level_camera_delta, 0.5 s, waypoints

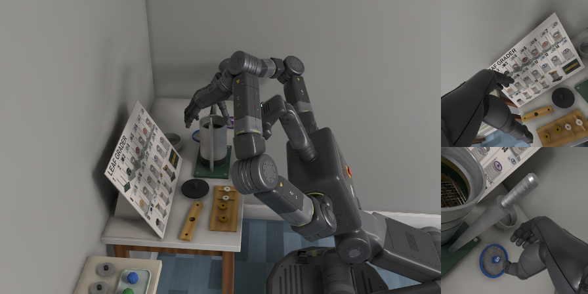R -70 1016 1608, -2 99 11, -98 0 -18, 39, tips 15 19 124, 21 73 126, 4 72 125, -12 73 121, -27 74 109. L -37 782 1209, 0 100 0, 100 0 -8, 96, tips 15 12 123, 21 -106 124, 4 -106 125, -13 -107 122, -28 -104 102. Base. Camera 1132, 0 59 81, 100 0 0

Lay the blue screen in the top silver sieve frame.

R494558520501501500494t500503500i500498499m500499500r500499500l500500500 L500500500 B500500500
